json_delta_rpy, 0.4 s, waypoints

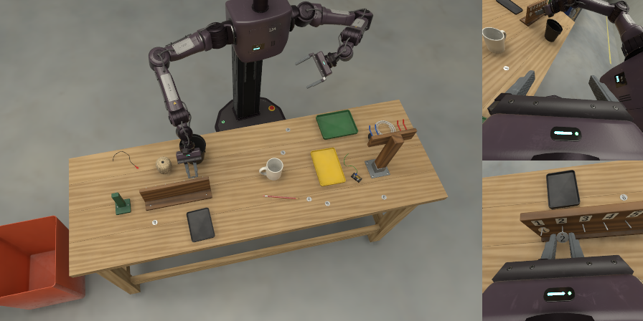R 606 -521 102, 68 -8 -73, -12 -99 -1, 24. L 386 99 334, -7 -88 -47, -90 -15 42, 110. Base. Camera 1427 -558 1729, -45 15 -88, 32 95 0

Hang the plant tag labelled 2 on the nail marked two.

{"right": {"position": {"x": 4.8, "y": -1.2, "z": -2.7}, "rotation": {"roll": 0.0, "pitch": -0.1, "yaw": -0.1}, "grip": 0.18}, "left": {"position": {"x": 0.1, "y": 0.2, "z": -0.1}, "rotation": {"roll": -0.1, "pitch": -0.1, "yaw": 0.0}}}
